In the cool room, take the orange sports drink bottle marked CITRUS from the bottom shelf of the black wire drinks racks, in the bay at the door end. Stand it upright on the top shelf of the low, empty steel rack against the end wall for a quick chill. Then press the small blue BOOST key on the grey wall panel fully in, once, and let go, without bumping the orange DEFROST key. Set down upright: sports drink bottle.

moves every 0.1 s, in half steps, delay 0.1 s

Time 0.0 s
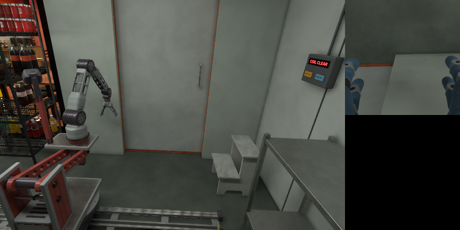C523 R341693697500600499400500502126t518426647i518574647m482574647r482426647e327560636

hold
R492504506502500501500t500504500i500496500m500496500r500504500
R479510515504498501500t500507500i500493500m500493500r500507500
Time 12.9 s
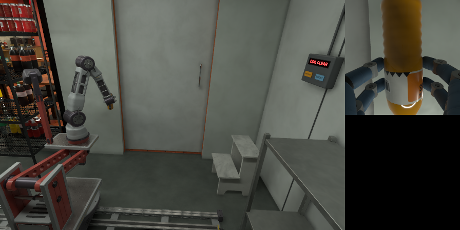C523 R350648697470526592405500468051t519467646i518535646m482536646r482469646e337549604

R567426435
R566426445
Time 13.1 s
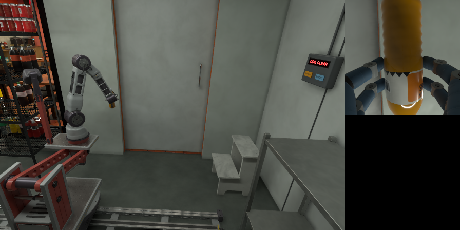C523 R357641690470526592405500468051t519467646i518535646m482536646r482469646e333547596

R562430454
R548442467
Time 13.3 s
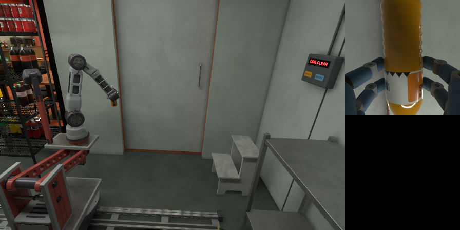C523 R365633684470526592405500469051t519467646i518535646m482536646r482469646e330546591

R532460480
R517478492
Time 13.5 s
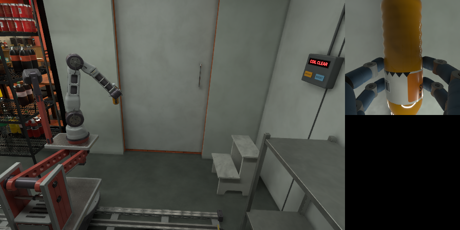C523 R370627680470526592405500468051t519467646i518535646m482536646r482469646e329545590

R507490498
hold
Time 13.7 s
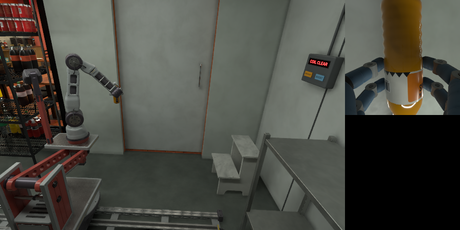C523 R371626680470526592405500468051t519467646i518535646m482536646r482469646e328545590

hold
hold
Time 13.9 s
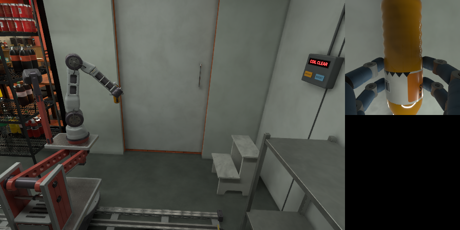C523 R371626680470526592405500468051t519467646i518535646m482536646r482469646e329545590

B500499497
B500496492
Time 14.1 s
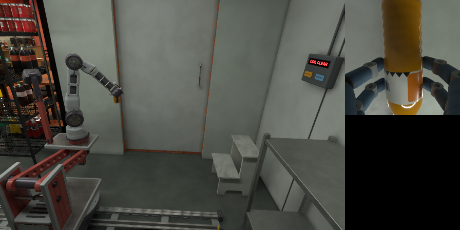C523 R372626679470526592405500469051t519467646i518535646m482536646r482469646e329545590

B500493485
B500490478
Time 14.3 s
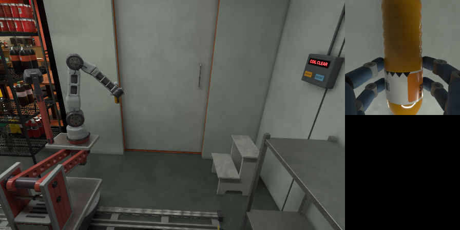C523 R377626678472526592404500471051t519467646i518535646m482536646r482469646e332545589

B500486472
B501482465
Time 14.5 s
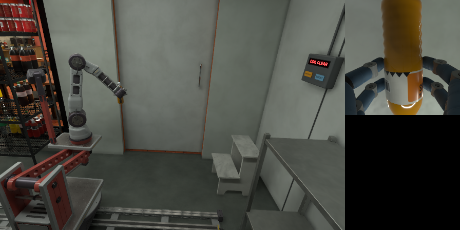C523 R390626674477526594403500476051t519467646i518535646m482536646r482469646e338545588

B502479459
B502476453
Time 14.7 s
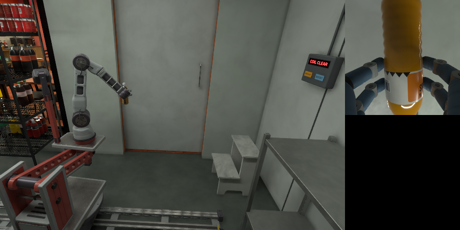C523 R406626669483526595402500482051t519467646i518535646m482536646r482469646e348545587

B503473448
B505469442
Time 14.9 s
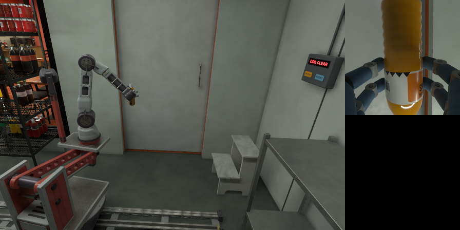C523 R420626664489526596401500488051t519467646i518535646m482536646r482469646e360545584

B507466438
B509463433
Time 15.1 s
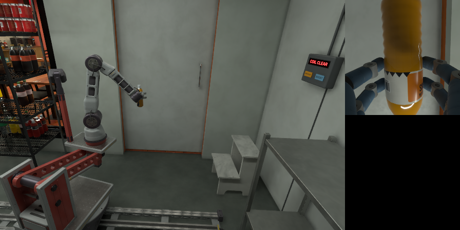C523 R448626651500526597400500500051t519467646i518535646m482536646r482469646e375545581

B512460429
B516458426
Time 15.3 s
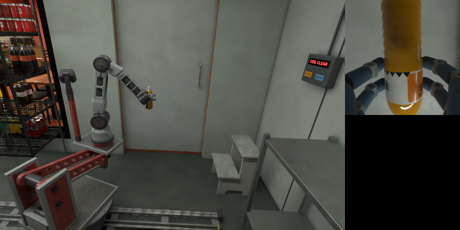C523 R467626642508526596400500509051t519467646i518535646m482536646r482469646e392545576

B519456423
B522455420
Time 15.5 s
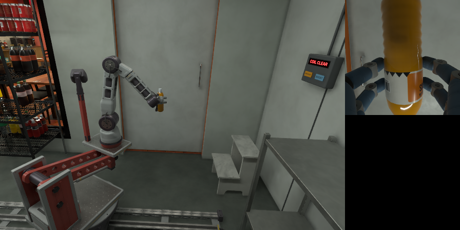C523 R492626626520526595402500520051t519467646i518535646m482536646r482469646e410545570

B526455418
B529456418
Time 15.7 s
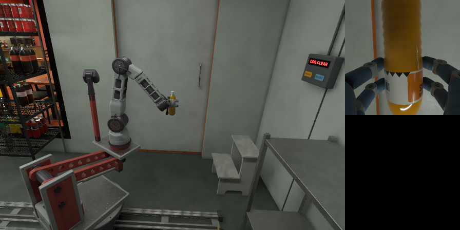C523 R518626608531526591405500532051t519467646i518535646m482536646r482469646e429545562

B532457417
B536459416
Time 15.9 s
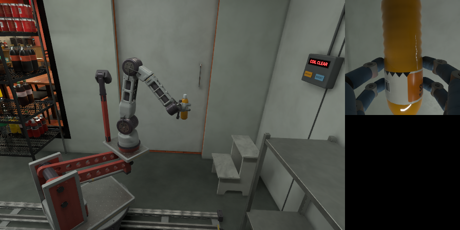C523 R547626582545526585412500547051t519467646i518535646m482536646r482469646e448545553

B538461416
B539464417
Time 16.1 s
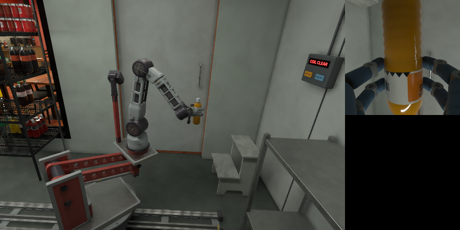C523 R568626559556526579418500558051t519467646i518535646m482536646r482469646e466545543

B541469419
B541472421
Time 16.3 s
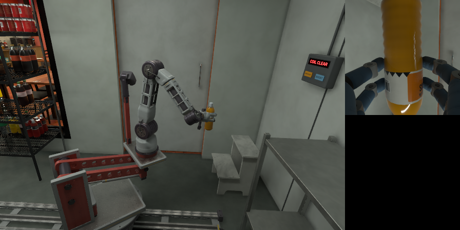C523 R584626538565526571426500567051t519467646i518535646m482536646r482469646e481545533

B540475423
B539480426
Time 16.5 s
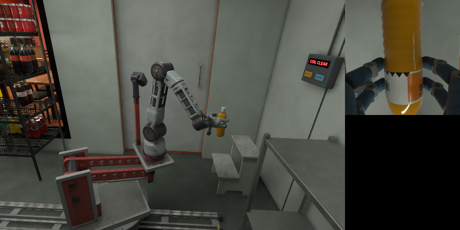C523 R594626521571526565433500574051t519467646i518535646m482536646r482469646e495545523

B537484430
B535486434
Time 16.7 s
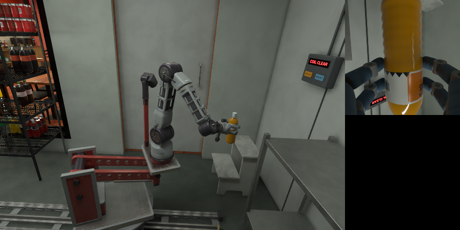C523 R604626501578526557441500581051t519467646i518535646m482536646r482469646e506545514

B533489439
B530492443
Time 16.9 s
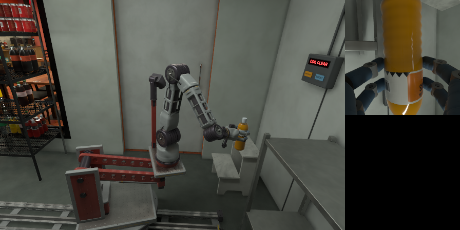C523 R611626483583526549449500586051t519467646i518535646m482536646r482469646e514545506

R499498502 B526494448
B523496454
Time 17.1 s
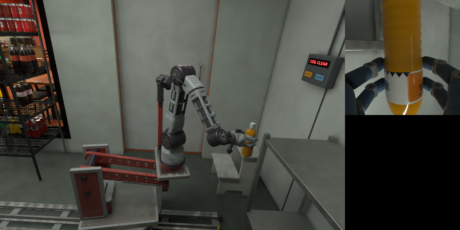C523 R615626468587526542456500590051t519467646i518535646m482536646r482469646e520545498

B520498460
B517498466
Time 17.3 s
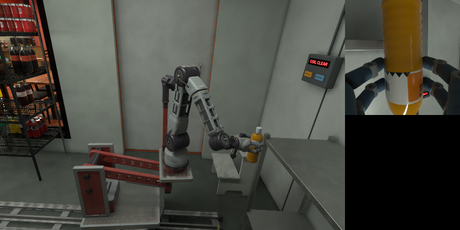C523 R617626457589526537462500592051t519467646i518535646m482536646r482469646e524545493

B513498472
B510500479
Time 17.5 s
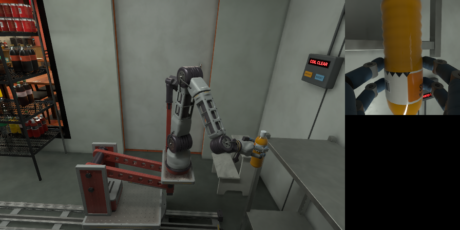C523 R618626449591526533466500594051t519467646i518535646m482536646r482469646e527545489

B506501486
B503500493
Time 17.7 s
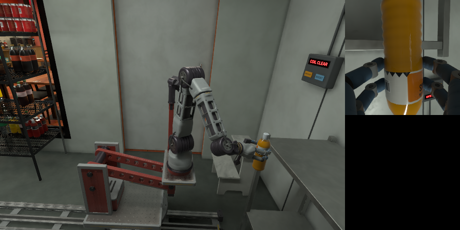C523 R618626445592526531468500595051t519467646i518535646m482536646r482469646e528545488

hold
hold
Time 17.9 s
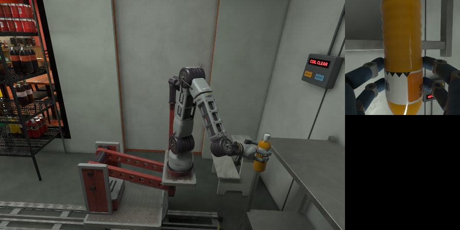C523 R618626444592526530469500595051t519467646i518535646m482536646r482469646e528545487

hold
hold
R502482501
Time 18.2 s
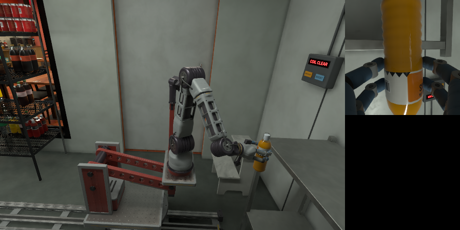C523 R618626445592526530469500595051t519467646i518535646m482536646r482469646e528545487

R504462501
R506440502
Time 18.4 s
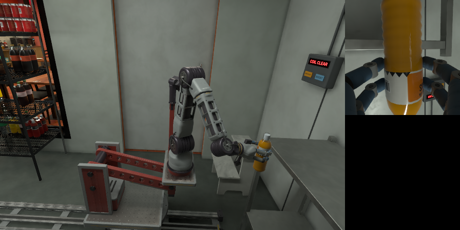C523 R619622445592526530469500595051t519467646i518535646m482536646r482469646e527545490

R508424502
R516418502
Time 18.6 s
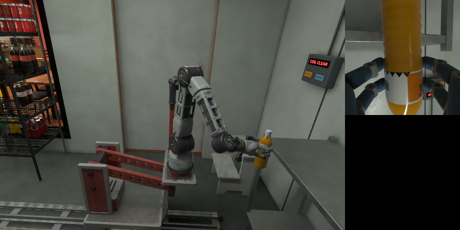C523 R619616445592526530469500595051t519467646i518535646m482536646r482469646e524545494

R528420503
R552438508500502500500
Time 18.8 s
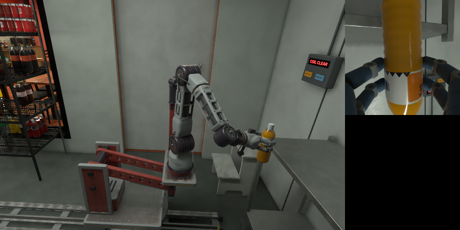C523 R623606445592526530469500595051t519467646i518535646m482536646r482469646e523544498

R575460514501504498500
R589482516501504498500
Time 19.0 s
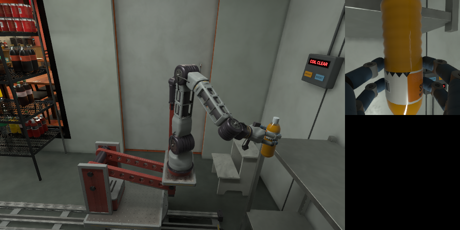C523 R628602446592526529469500595051t519467646i518535646m482536646r482469646e523544498

R593494515501504498500
R595498515500506500500
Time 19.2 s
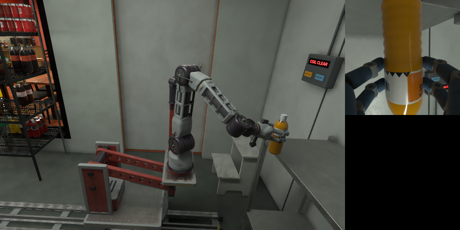C523 R638600448592526528471500596051t519467646i518535646m482536646r482469646e526545495

R597500516
R597500516501504498500
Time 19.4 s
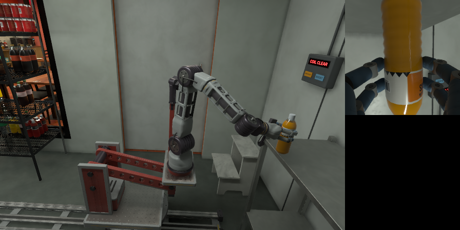C523 R652600450593526526473500596051t519467646i518535646m482536646r482469646e530545492

R595500515501506498500
R595500515
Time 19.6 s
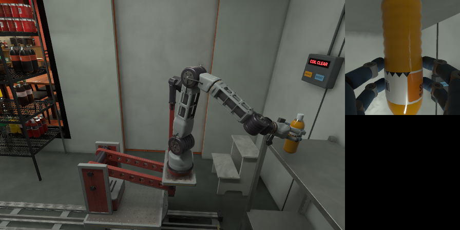C523 R660600451593526525474500596051t519467646i518535646m482536646r482469646e535546489

R593502515500504500500
R576510510500504500500
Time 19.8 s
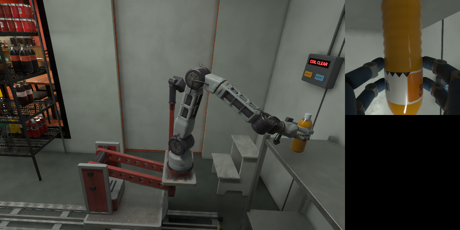C523 R673601453594526524476500597051t519467646i518535646m482536646r482469646e542547487

R554518508
R528526503
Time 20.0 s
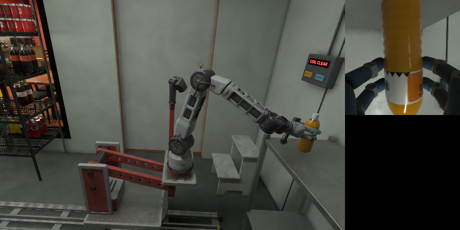C523 R679603454594526523476500597051t519467646i518535646m482536646r482469646e546548485

R508526500
R498520499
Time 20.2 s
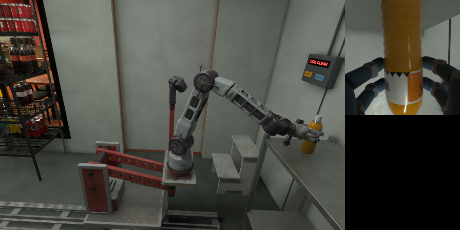C523 R680606454594526523476500597051t519467646i518535646m482536646r482469646e548549484

R498514499
hold
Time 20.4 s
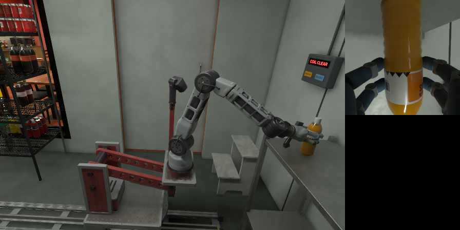C523 R680607454594526523476500597051t519467646i518535646m482536646r482469646e548549484

R500502500
hold
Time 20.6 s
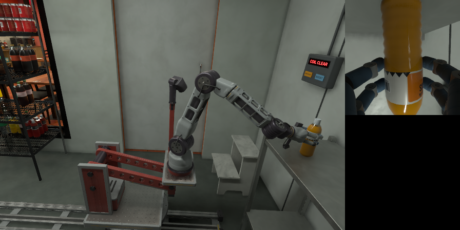C523 R680608454594526523477500597051t518467646i518535646m482536646r482469646e549549484

hold
R500502500
R500504500
hold
R500504500
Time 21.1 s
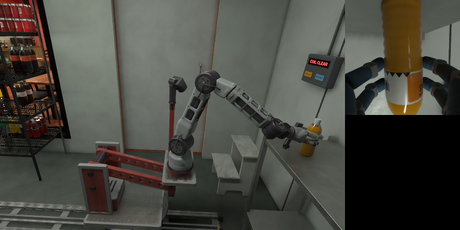C523 R680608454594525523477500597051t518467646i518535646m482536646r482469646e549549484

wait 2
R500506500t500512497i500481496m500480496r500519495
Rt500501500i500499500m500499500r500501500
Rt500499500i500501500m500501500r500500501
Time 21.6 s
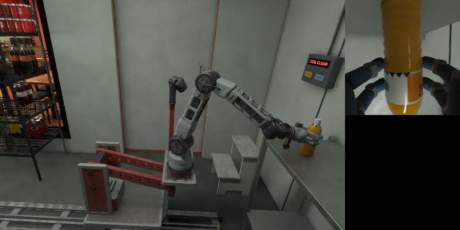C523 R680608454594525523477500597055t518465646i518536646m482537646r482466646e549549484

Rr500501500
Rt500501500m500501500r500501500
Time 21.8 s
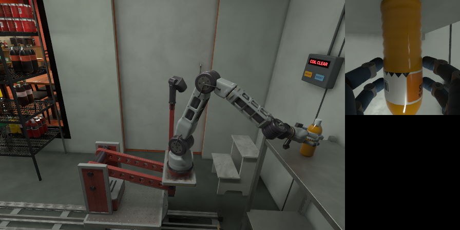C523 R680608454594525523477500597057t518464646i518537646m482538646r482465647e549549484

R499504502t500501500i500501500r500501499
Rt500496500i500504500m500504500r500497499
Rt500492500i500509500m500508500r500491499
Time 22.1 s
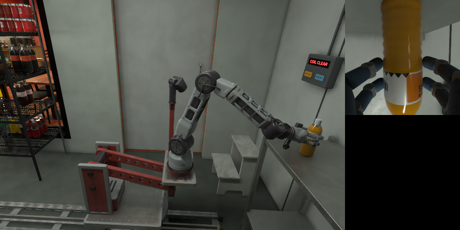C523 R680608454594526523477500597061t518462646i518539646m482540646r482463646e549549484

Rt500491500i500507500m500507500r500489500
Rt500495500i500503500m500503500r500493500
